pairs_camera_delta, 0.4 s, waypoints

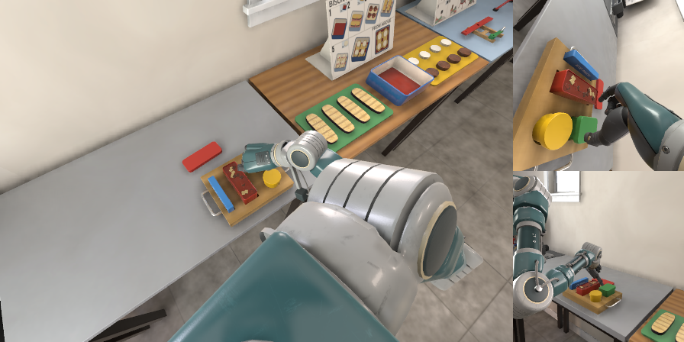R -6 -22 666, -10 -4 99, -98 16 -9, 48, tips 15 3 124, 15 89 125, 6 43 74, -10 41 64, -22 40 58. Base. Camera 688, 0 -47 -88

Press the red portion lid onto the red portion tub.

position x=-82 y=-30 z=+23 rotation rx=-0.5 ry=+11.8 rz=+22.5 grip=-1 thumb thumb_x=+0 thumb_y=+0 thumb_z=+0 index index_x=+0 index_y=+0 index_z=+0 middle middle_x=+0 middle_y=+1 middle_z=-1 ring ring_x=+0 ring_y=-1 ring_z=+2 little little_x=+1 little_y=-1 little_z=+2
